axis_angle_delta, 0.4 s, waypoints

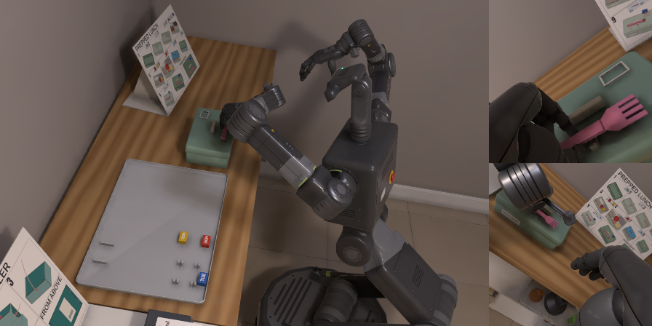R 311 -274 282, 0 -1 -100, 94 34 0, 96, tips 15 -12 123, 21 106 124, 4 106 125, -13 107 122, -28 104 102. L 550 -54 102, 23 6 -97, -90 -35 -24, 3, tips 15 -34 124, 16 -58 125, 7 -45 63, -10 -42 56, -22 -42 51. Base. Camera -129 1528 1321, 27 -73 -62, -89 -44 12

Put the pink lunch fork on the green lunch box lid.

right position: 0.0 0.0 0.0; thumb: 0.0 0.0 0.0
left position: -0.2 -0.1 -0.5; rotation: -0.03 0.13 -0.99 0.1; gripper: 0.0; thumb: 0.1 -1.0 -0.3; index: 0.2 1.0 -0.3; middle: 0.0 0.0 0.0; ring: 0.0 0.0 0.0; little: 0.1 0.0 0.1
base: 0.0 0.0 0.0
